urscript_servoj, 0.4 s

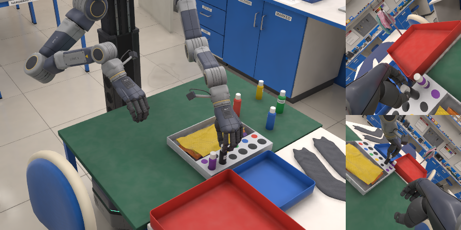R joints 84 49 -90 121 40 -69 19, 445 -243 178, 10 2 -99, 97 20 10, 43, tips 15 18 124, 21 76 126, 4 75 126, -13 76 122, -27 78 109. L joints -20 54 -9 40 -1 -52 14, 690 -57 107, 9 -4 -100, -96 26 -10, 14, tips 15 -31 124, 21 -60 126, 4 -60 125, -13 -54 122, -28 -56 109. Torso joints 635. Base. Camera 1423 -799 958, -66 48 -57, 58 81 0
servoj([1.4728, 0.8631, -1.5725, 2.1196, 0.6985, -1.2009, 0.3318]) # right
rq_move(142) # right
set_thumb([0.015, 0.018, 0.124]) # right
set_index([0.021, 0.076, 0.126]) # right
set_middle([0.004, 0.075, 0.126]) # right
set_ring([-0.013, 0.076, 0.122]) # right
set_little([-0.027, 0.078, 0.109]) # right
servoj([-0.3576, 0.9429, -0.1586, 0.7011, -0.0211, -0.9054, 0.2512]) # left
rq_move(219) # left
set_thumb([0.015, -0.031, 0.124]) # left
set_index([0.021, -0.060, 0.126]) # left
set_middle([0.004, -0.060, 0.125]) # left
set_ring([-0.013, -0.054, 0.122]) # left
set_little([-0.028, -0.056, 0.109]) # left
set_torso([0.635])
set_base([0.000, 0.000, 0.0000])

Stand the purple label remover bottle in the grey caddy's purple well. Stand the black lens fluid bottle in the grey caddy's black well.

rq_move(141) # right
servoj([-0.3593, 0.9326, -0.1596, 0.6751, -0.0253, -0.8684, 0.2568]) # left
rq_move(255) # left
set_thumb([0.017, -0.042, 0.121]) # left
set_index([0.020, -0.052, 0.123]) # left
set_middle([0.004, -0.057, 0.124]) # left
set_little([-0.028, -0.057, 0.109]) # left
